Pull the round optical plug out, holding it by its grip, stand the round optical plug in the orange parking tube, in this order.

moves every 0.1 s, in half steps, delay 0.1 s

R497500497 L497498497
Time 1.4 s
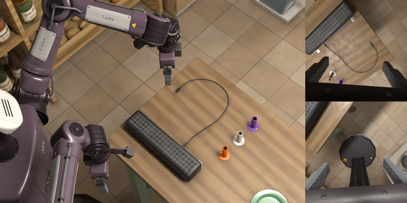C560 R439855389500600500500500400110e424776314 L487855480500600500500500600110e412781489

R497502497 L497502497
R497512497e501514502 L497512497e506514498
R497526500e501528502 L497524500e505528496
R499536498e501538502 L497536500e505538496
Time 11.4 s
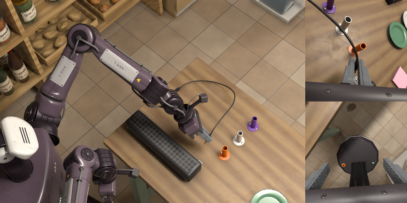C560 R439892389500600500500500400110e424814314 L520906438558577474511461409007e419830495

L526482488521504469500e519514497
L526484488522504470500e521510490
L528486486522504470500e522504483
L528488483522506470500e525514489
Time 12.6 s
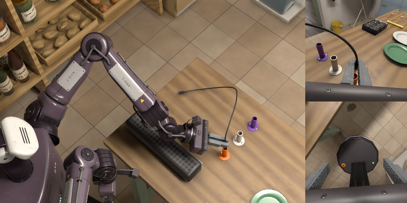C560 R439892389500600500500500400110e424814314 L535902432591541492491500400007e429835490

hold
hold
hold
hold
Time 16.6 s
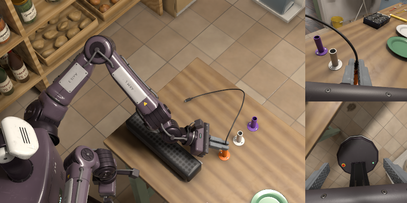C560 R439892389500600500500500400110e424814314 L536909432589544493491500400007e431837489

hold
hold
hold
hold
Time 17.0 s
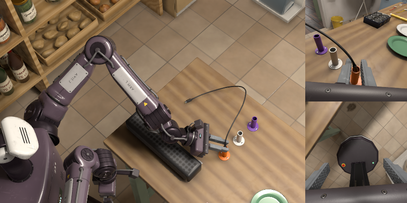C560 R439892389500600500500500400110e424814314 L536910432589544493491500400025e432837489

hold
hold
hold
hold
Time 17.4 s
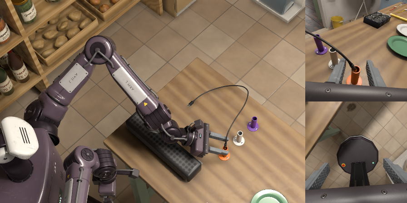C560 R439892389500600500500500400110e424814314 L536910432589544493491500400041e432837489

hold
hold
hold
hold
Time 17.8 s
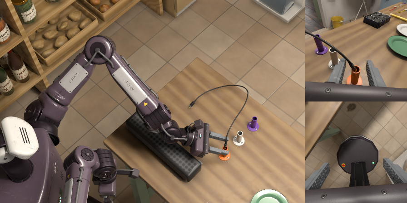C560 R439892389500600500500500400110e424814314 L536910432589544493491500400041e432837489

hold
hold
L501490504484500500503
L502482511467500502500
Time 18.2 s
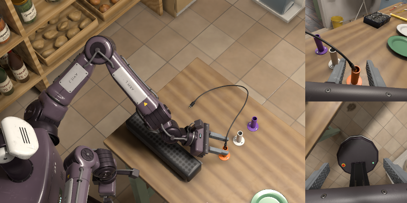C560 R439892389500600500500500400110e424814314 L536909432589544492491499400041e432837489

L504476520463500503500
L506472522463502503500
L506472522464502502500
L506474519464500502500
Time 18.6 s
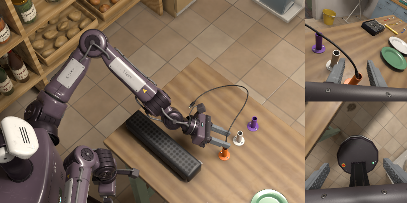C560 R439892389500600500500500400110e424814314 L537904437588543479492471405044e425841498

L503482513463500503500e485514519
L501490507466500503500e491512514
L500492503480500501500e497512508
Le503506500
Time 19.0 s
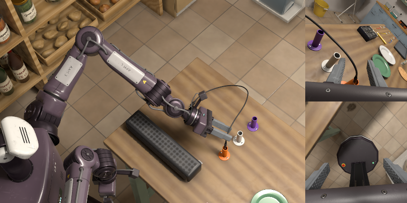C560 R439892389500600500500500400110e424814314 L538901440587538469493447415044e421845503

hold
L497498497500500500460
L497498497500500500460
L499498498500500500460
L499498498502500499460
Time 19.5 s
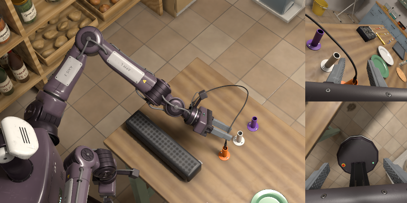C560 R439892389500600500500500400110e424814314 L538901440587538468493446416041e421845504

L497498497502500499473
hold
L497498500500500500500
hold
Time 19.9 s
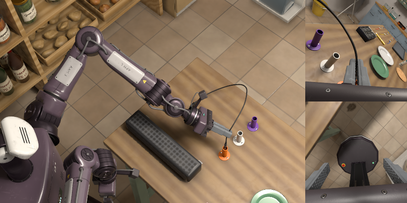C560 R439892389500600500500500400110e424814314 L538901440587537468492446416003e421845504

L499500498503500500500
L496508490516500500500
L493514480530500498500
L493520474537500497500
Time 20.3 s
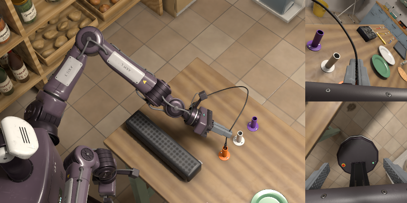C560 R439892389500600500500500400110e424814314 L539901440587538469492448415003e422844503

L495522476537500497500
L494522481537500497500
L495520486537500497500
L495514488537500497500e528496468
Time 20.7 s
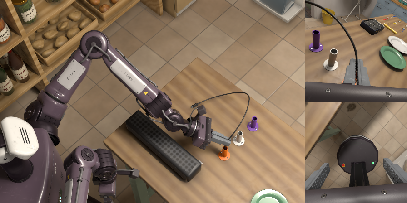C560 R439892389500600500500500400110e424814314 L537907435588543481491477403003e427839494

L496510493534498497539e524506476
L496506495521498497500e517504483
L497504497508500501500
hold
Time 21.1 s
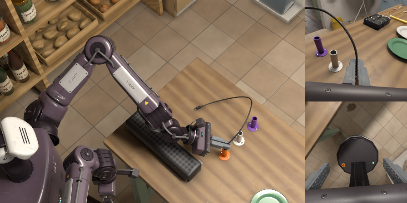C560 R439892389500600500500500400110e424814314 L537909433590543492491500400003e432838489

hold
hold
hold
hold
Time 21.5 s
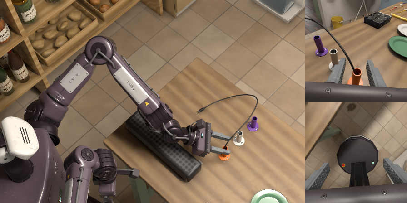C560 R439892389500600500500500400110e424814314 L537910433589544493491501400042e432838489

hold
hold
hold
hold
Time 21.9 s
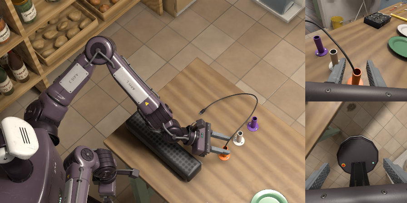C560 R439892389500600500500500400110e424814314 L537910433589544492491501400042e432838489

hold
hold
hold
hold
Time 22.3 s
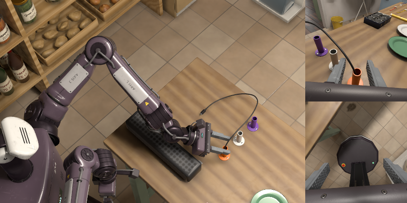C560 R439892389500600500500500400110e424814314 L537910433589544492491501400042e432838489

hold
L479498500500500500510
L459494501
L440478504
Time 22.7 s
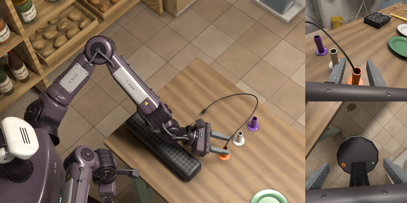C560 R439892389500600500500500400110e424814314 L535910433589545492491501400042e431838490

L429460504
L436440503
L453426501
L473428500
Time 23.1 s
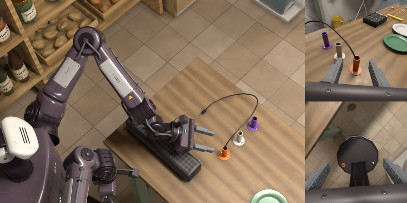C560 R439892389500600500500500400110e424814314 L522902434589544492491500400052e421834496

L487442501
L496466498
hold
hold
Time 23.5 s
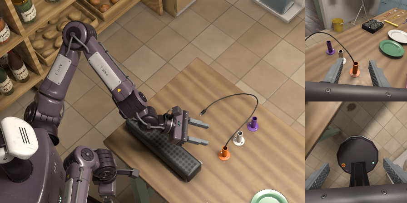C560 R439892389500600500500500400110e424814314 L518890435589545492491500400052e415830498

hold
hold
hold
hold
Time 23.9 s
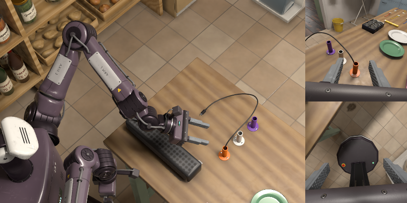C560 R439892389500600500500500400110e424814314 L518890435589545492491500400052e415830498

hold
hold
hold
hold
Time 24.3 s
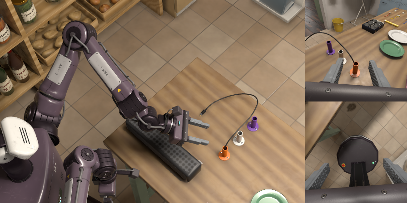C560 R439892389500600500500500400110e424814314 L518890435589545492491500400052e415830498

done
